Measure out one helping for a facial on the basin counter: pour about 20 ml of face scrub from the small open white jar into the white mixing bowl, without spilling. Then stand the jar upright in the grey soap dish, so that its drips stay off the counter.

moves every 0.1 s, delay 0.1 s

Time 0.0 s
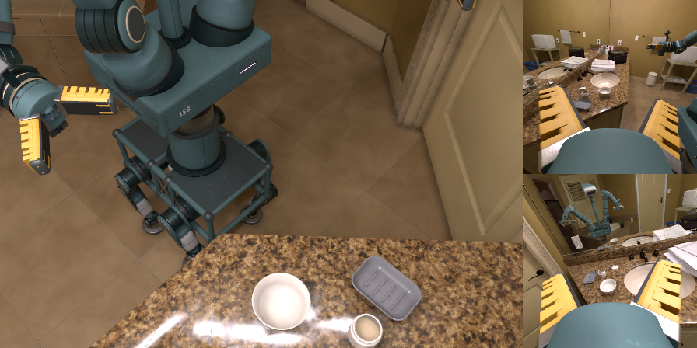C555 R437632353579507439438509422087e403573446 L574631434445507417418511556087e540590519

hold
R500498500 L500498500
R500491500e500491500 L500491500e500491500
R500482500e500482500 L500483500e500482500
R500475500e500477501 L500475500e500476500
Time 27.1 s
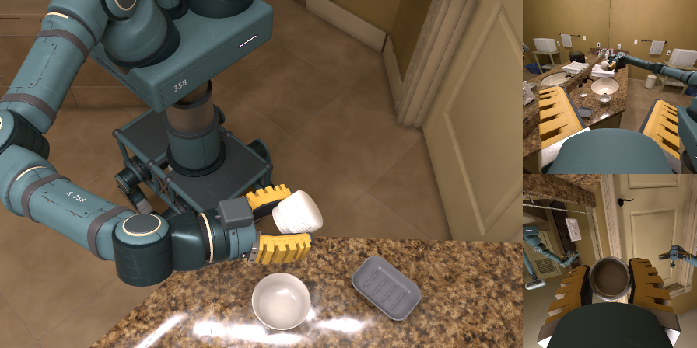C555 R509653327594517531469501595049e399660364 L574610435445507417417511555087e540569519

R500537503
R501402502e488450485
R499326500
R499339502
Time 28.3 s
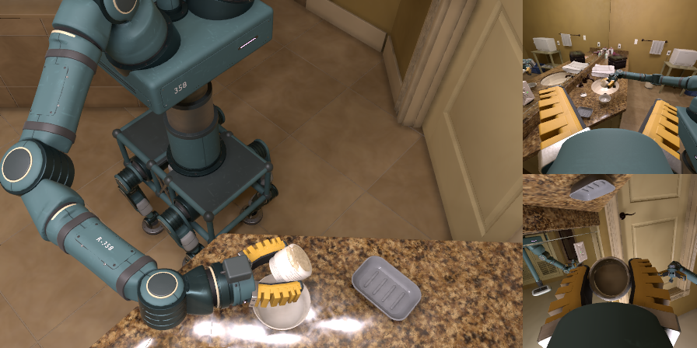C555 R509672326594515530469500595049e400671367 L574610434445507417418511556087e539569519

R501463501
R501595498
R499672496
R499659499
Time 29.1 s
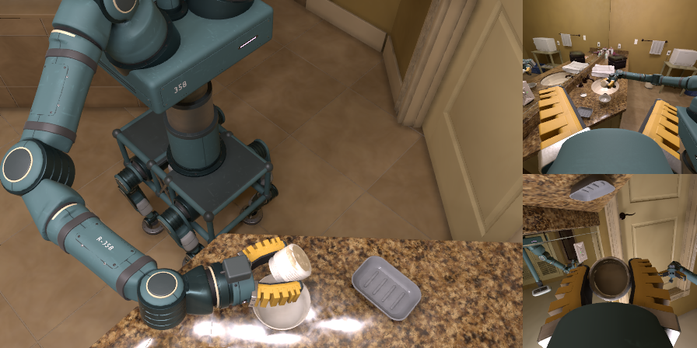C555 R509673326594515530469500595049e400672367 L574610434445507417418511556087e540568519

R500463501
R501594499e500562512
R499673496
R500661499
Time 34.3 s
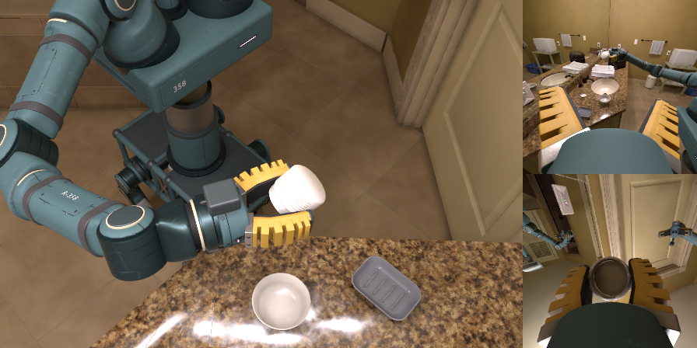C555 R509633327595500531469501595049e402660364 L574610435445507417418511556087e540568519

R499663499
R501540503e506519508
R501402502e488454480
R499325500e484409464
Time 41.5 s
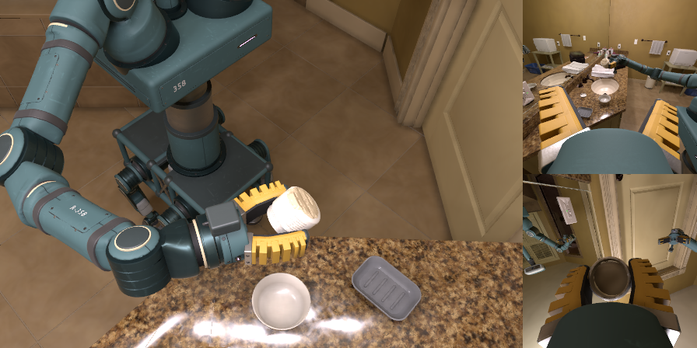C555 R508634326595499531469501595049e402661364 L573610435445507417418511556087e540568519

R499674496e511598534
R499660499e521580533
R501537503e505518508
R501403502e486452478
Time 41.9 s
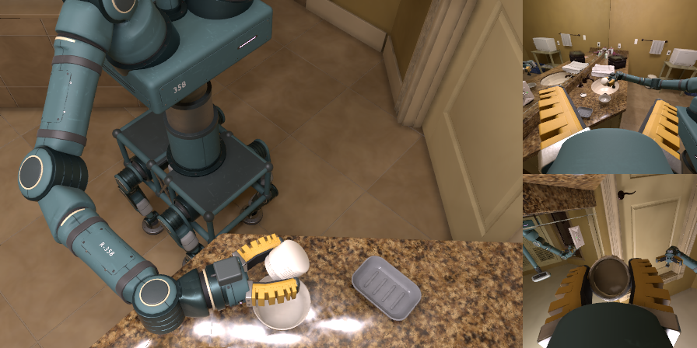C555 R508684325595497531469500595049e406689374 L573610434445507417418511556087e540569519

R499326500e482407463
R499343502e495410471
R501459501e500478493
R501601499e502561518
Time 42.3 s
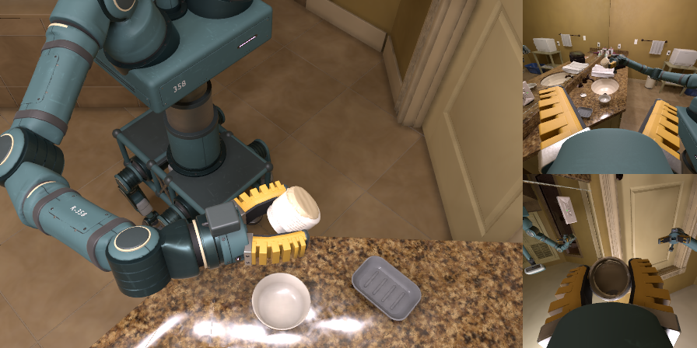C555 R508633326595499531469501595049e402661364 L573610435445507417418511556087e540568519

R499677496e511600534
R499663499e520580534
R501535503e504515508
R501414503e487458481
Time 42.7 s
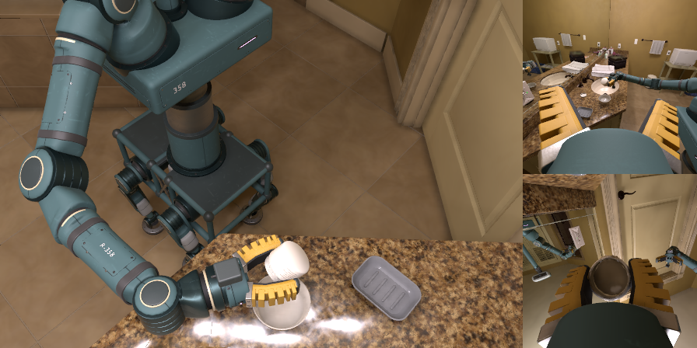C555 R508685325595496531469500595049e406689374 L573610433445507417418511556087e539569519

R499399502
R499456502
hold
hold
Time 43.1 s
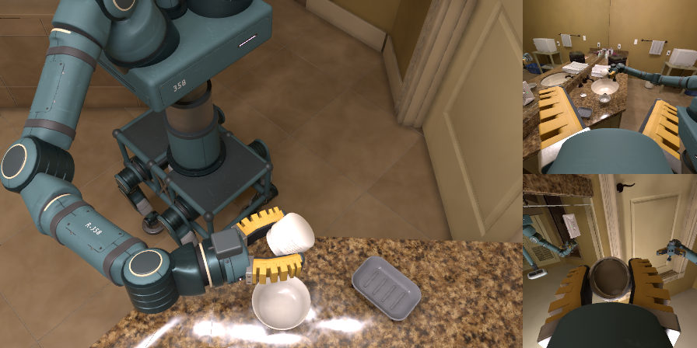C555 R508659327595499531469500595049e402676369 L573610435445507417418511555087e540568519

R499499501
hold
hold
hold
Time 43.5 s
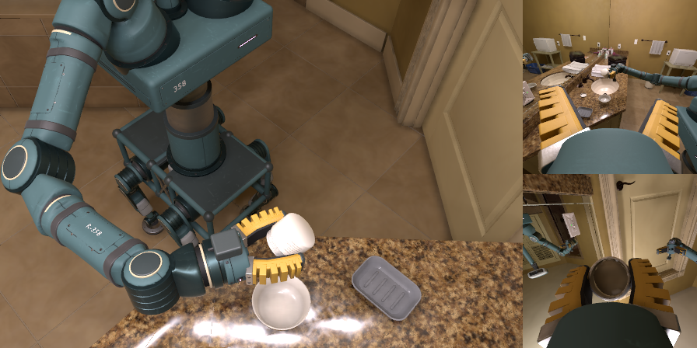C555 R508659327595498531469500595049e402676369 L573610435445507417418511556087e540568519

hold
hold
R500500500
hold
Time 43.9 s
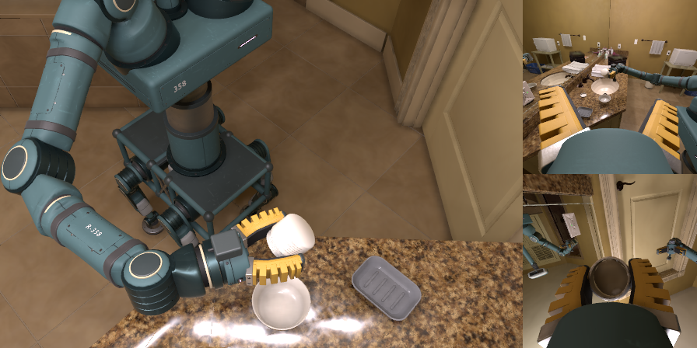C555 R508659326595498531469500595049e402676369 L574610434445507417418511556087e540568519

R500499500501500499500
R500496500501500496500
R500494500502500494500
R500494499502500493500
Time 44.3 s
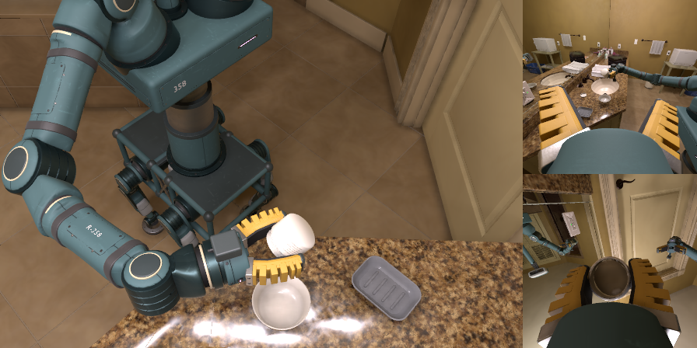C555 R508658326595495531469500595049e403678369 L574610434445507417418511556087e540568519

R499458499502500494500
R499394499
R500406502
R500519503
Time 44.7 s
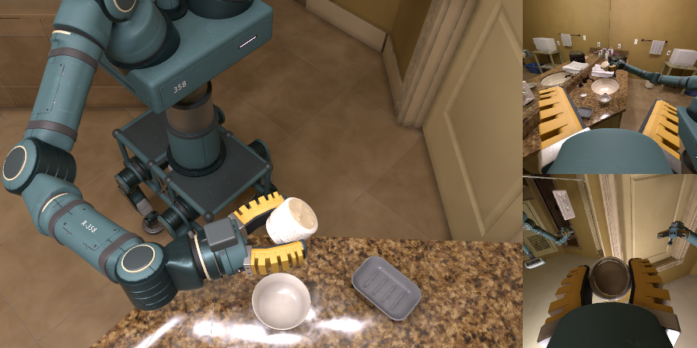C555 R508639325594487530469499595049e403670366 L574610434445507417418511556087e540568519

R500632498e506578527
R500674495e518592538
R501633500
R501509504
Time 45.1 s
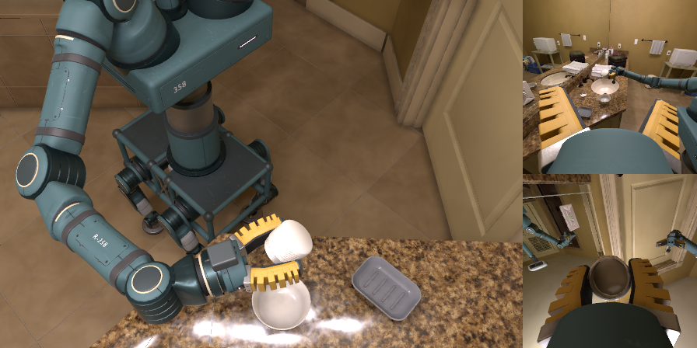C555 R508671325594487530470500595049e406687373 L573610434445507417418510556087e540569519

R500386502
R499329500e483413461
R500352502e497420470
R501463502
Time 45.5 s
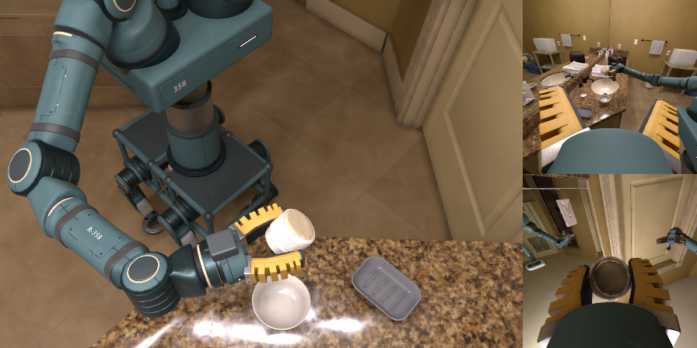C555 R508646326595489531469500595049e403674367 L573610435445507417418511556087e540568519

R500595500
R498669496
R500670498
R502564502e511528514
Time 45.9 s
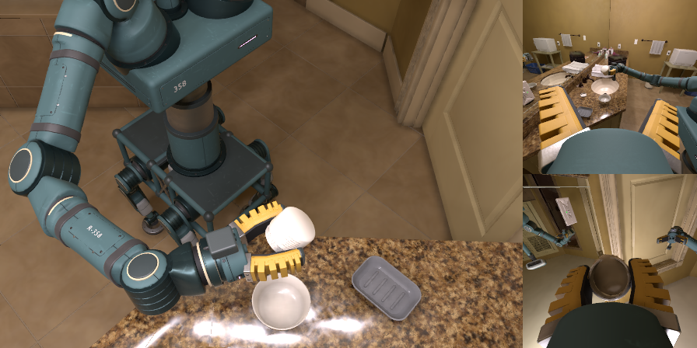C555 R508663325594487530470500595049e405684371 L573610434445507417418511556087e540569519

R501430503e491470484
R499340500e481423463
R498327501e490406463
R501415502
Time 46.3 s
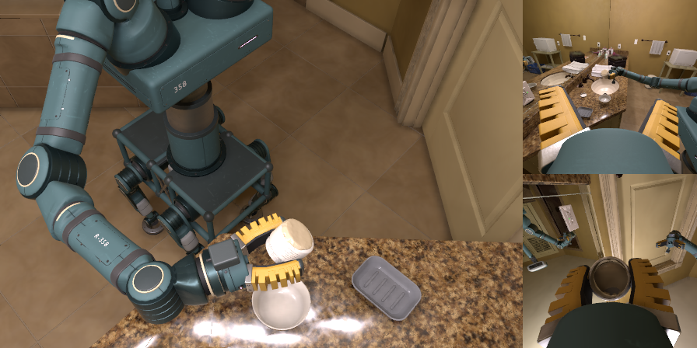C555 R508652326594488531469500595049e404678369 L574610434445507417418511556087e540569519

R501546501
R499646496
R499675496
R501615501
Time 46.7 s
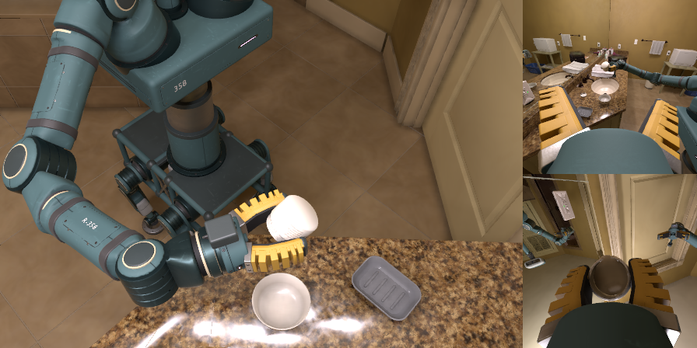C555 R508655326595488530470500595049e404680370 L574610435445507417417511555087e540569519

R502483504e498494497
R500369501e483441471
R498328501e485412463
R499370502
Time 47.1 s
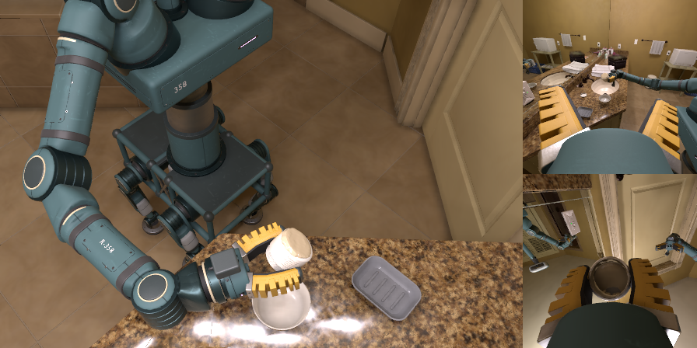C555 R508659326594488531469500595049e405682371 L574610434445507417418511556087e539568519

R501492501
R501611498
R499673496
R500656499e523572534
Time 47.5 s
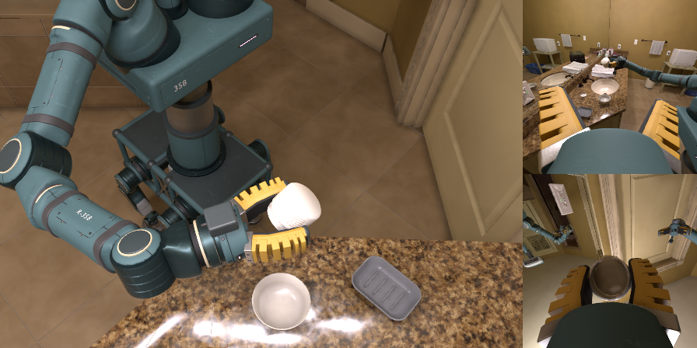C555 R508648326595488530469500595049e403676368 L574610435445507417417511555087e540569519

R501534503
R501407502
R499335500
R499333502e492409466
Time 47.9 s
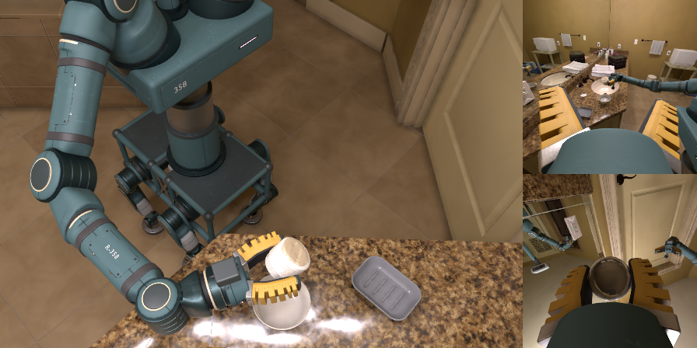C555 R508668325594487530469500595049e406686372 L574610434445507417418511556087e540568519

R501438502e501469488
R501572500
R499659496
R499672497
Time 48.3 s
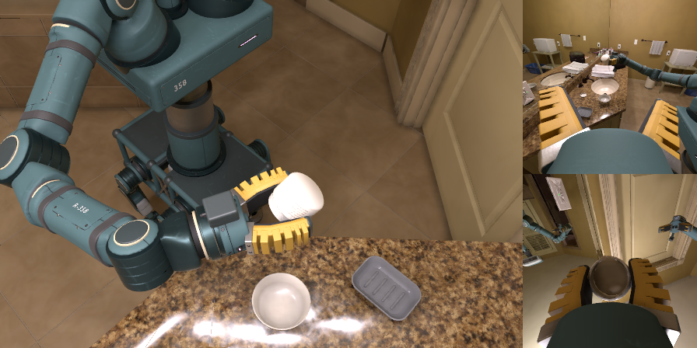C555 R508642326595489530469500595049e403673367 L574610435445507417417511555087e540569519

R501589502
R501451503e493480490
R499352500e482432467
R498324501e488408462
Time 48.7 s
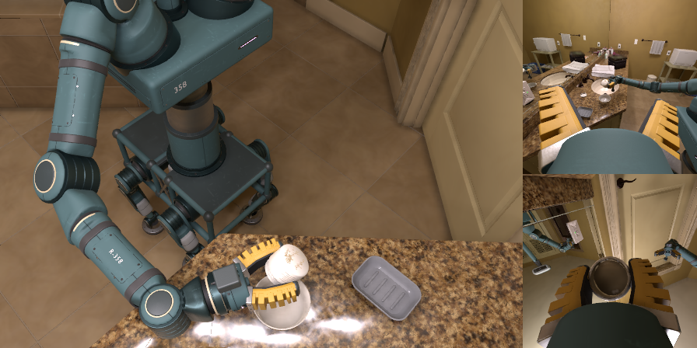C555 R509675326594487530469499595049e407689374 L574610434445507417418510556087e539569519

R501388502
R502519501
R500630497
R498672496
